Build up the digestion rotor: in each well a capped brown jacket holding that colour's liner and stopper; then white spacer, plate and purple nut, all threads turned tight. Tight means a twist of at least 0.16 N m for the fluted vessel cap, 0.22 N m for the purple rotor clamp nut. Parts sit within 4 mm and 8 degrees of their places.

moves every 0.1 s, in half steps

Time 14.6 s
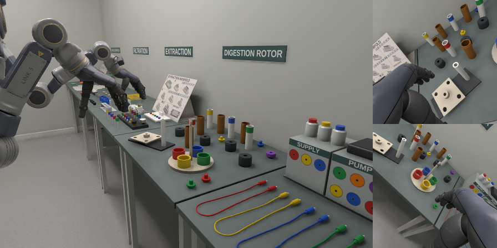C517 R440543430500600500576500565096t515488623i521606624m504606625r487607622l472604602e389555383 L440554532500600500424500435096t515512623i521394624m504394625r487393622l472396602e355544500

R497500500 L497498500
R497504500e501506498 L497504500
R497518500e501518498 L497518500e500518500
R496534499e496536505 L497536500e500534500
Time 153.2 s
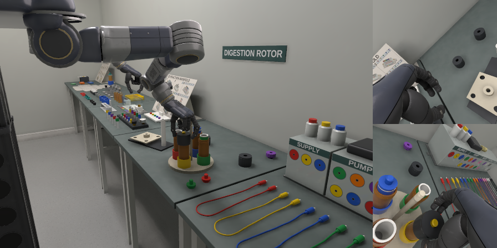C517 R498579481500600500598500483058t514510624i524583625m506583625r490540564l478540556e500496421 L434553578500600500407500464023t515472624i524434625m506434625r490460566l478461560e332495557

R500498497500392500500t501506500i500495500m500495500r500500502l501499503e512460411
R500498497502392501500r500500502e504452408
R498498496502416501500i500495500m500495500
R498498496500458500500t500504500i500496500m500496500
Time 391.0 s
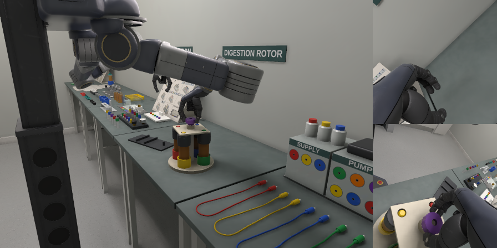C517 R504568494500600500411500545037t516521624i524573625m506572625r490540566l479539559e533520409 L468553584500600500407500464036t515479624i524428626m506427625r490460566l479461560e374533559

Rt499499500i500496500m500501500
Rt499504500i500499500m500498500
Rt500519496i499493499m500490498r500500498l500500499
R500502497t502534489i498486496m500484495r500500497l501500497
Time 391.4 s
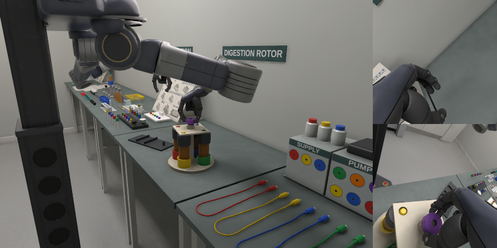C517 R504568494500600500409500541033t516522625i524570625m506571625r490540565l479539559e533520410 L468553584500600500407500464036t515479624i524428626m506427625r490460566l479461560e374533559

R500506497t503538484i498482494m500483493r500500497
R498506499498524499500t502534487i498484495m499485494r500500497l501501497e500500480
R498506499498568499500i498483495m499483494r500500497
R500506497501596498500t502532489i498485496m499485495r500500497l500500498e493498427
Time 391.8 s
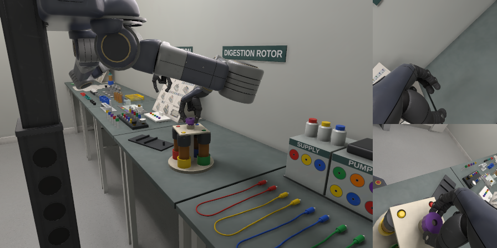C517 R504568494500600499420501560031t516523624i523569625m506569624r490540561l479540555e533520405 L468553584500600500407500464036t515479624i524428626m506427625r490460566l479461560e374533559

R500506497501598498500t501529491i499487497m500487496r500500497l500500498
R500506497500590500500t501525493i499489498m500488497l500500498
R501506498500586500500t502522494i499490498m500489497r500501497l500501498e493504472
R500506497500584500500t502520495i499491498m500490498l500501498
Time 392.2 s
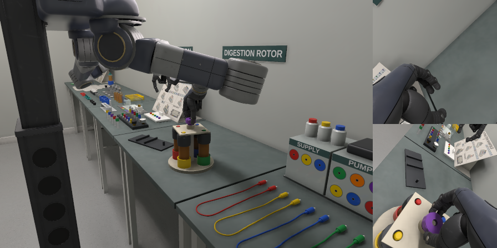C517 R504568494500600499476501597031t515523624i524569625m506570625r490540558l479540553e532519394 L468553584500600500407500464036t515479624i524428626m506427625r490460566l479461560e374533559

R500506497500586500500t502517496i499493498m500492498
R500506497500590500500t502516496r499501499l500501499
R500506497500594500500t502518496m500491498
R500504497500600500500t503523494i499490498m500489497r500502499
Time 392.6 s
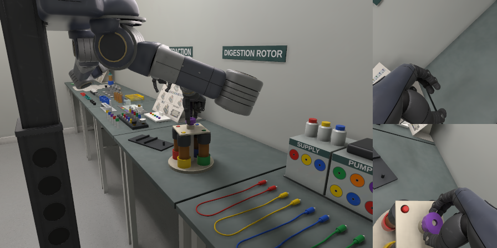C517 R504569494499600500540500592032t516523624i524569625m506570625r490541557l478542551e530527400 L468553584500600500407500464036t515479624i524428626m506427625r490460566l479461560e374533559

R500504497498608499500t503527492i498488497m500487496e487544610
R500504497498612499500
R500504497500608497500t502521494i499490498m499489497e468536619
R500502497500572497500t501508498i500496499m500496499
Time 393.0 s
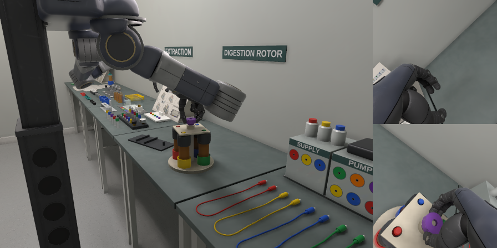C517 R504569494499600500590501544031t516523624i524569625m507570625r490543556l478542551e525536424 L468553584500600500407500464036t515479624i524428626m506427625r490460566l479461560e374533559

R500498497t500499500i500501500m500501500e496494532
R498498496500506500500t500498500i500502500m500502500e504488508
R498498496500496500500t501497500i500503500m500503500e507488498
R500498497500460500500t500497500i500504500m500504500e525470461
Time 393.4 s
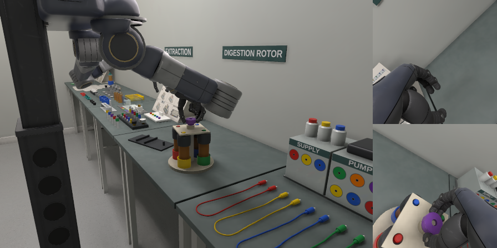C517 R504568494500600500597500525037t516520624i524572625m506573625r490543556l478542551e525534428 L468553584500600500407500464036t515479624i524428626m506427625r490460566l479461560e374533559

R500500497500416500500t500497500i500505500m500504500r500499502l500500502
R499500494499394502500r500498506l500499503
R499498494502390501500r500499504l500499503
R500496497502396501500l501498505
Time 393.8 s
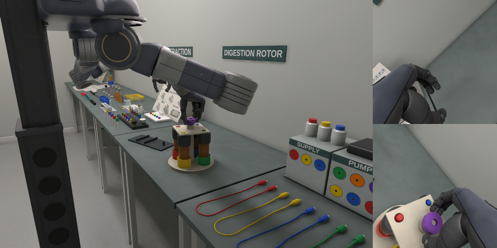C517 R504569494500600499557501582044t516517624i524577625m506577625r490541560l478541554e531527406 L468553584500600500407500464036t515479624i524428626m506427625r490460566l479461560e374533559

R498498499502402501500t499499500r500498503
R498498499502408501500r500498504l500500503
R501498498502416501500l500500502
R503496500502420501500r500500502
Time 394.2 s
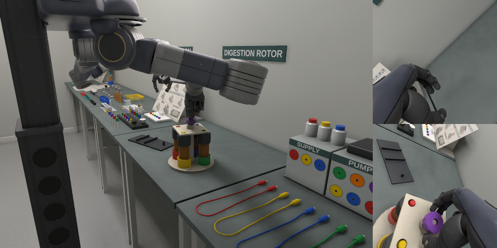C517 R504569494501600498500502600045t515517624i524577625m506577625r490539564l478540558e532518395 L468553584500600500407500464036t515479624i524428626m506427625r490460566l479461560e374533559

R500496500503420502500
R498498499503420502500r500501501l500499501
R498498499502416501500t500504500i499497500m500496500
R498498499500406500500t500505500i499496500m500495500e506510565
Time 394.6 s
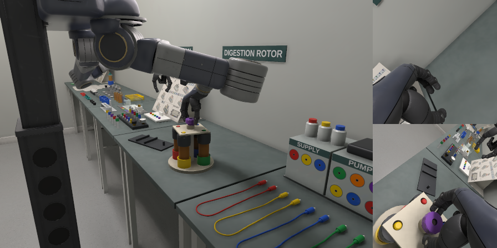C517 R504568494500600499437501578043t515517624i524576625m506576625r490540565l478539560e533518399 L468553584500600500407500464036t515479624i524428626m506427625r490460566l479461560e374533559

R498498499502402501500i500496500
R498498499502436501500t500504500i500496500m500495500e503498555
R497500498501476498500t500503500i500496500
R498500496501496498500t500499500m500501500
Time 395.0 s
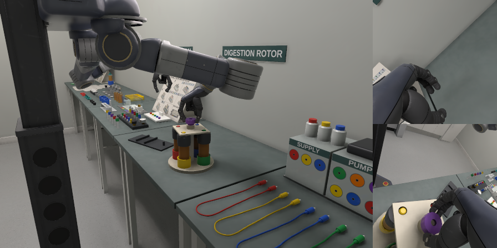C517 R504568494500600500409500541035t515521624i524572625m506571625r490540566l478539560e534518410 L468553584500600500407500464036t515479624i524428626m506427625r490460566l479461560e374533559

Rt501514497i499495499m500494498r500500499l501501499
Rt502529491i499488497m499487495r500500497l501500497
Rt504540485i498483495m499481493l501500497
R500506497t504538485i498483495r500500497l501500497
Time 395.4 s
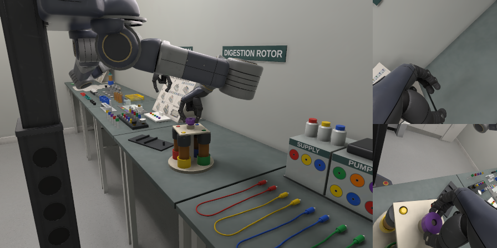C517 R504568494500600500409500540031t515524624i524570625m506570625r491540563l479539557e534519410 L468553584500600500407500464036t515479624i524428626m506427625r490460566l479461560e374533559

R497512498500506500500t504538484i498481494m500480492r500500497l501500497
R498514499498536499500e499504469
R500512497498568499500r499500497l500500498e496502442
R500512497500584500500i497482495m499481493l500500498e494498435
